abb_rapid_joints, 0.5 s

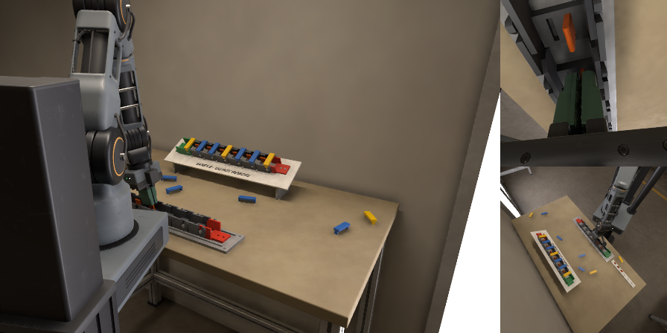R joints -10 21 141 -33 20 153, 342 14 52, 3 -19 -98, 92 -37 10, 3. Torso joints 566. Base. Camera -558 -397 489, 94 13 -33, 15 -99 3
MoveAbsJ [-10.0,21.5,141.5,-32.8,20.3,153.5], vmax, fine, tool0;
g_MoveTo 2.8;
Set_torso [565.7];
Set_base [0.0,0.0,0.0];

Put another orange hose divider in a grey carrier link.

MoveAbsJ [-2.9,21.1,143.9,-10.4,11.4,124.8], vmax, fine, tool0;
g_MoveTo 0.0;
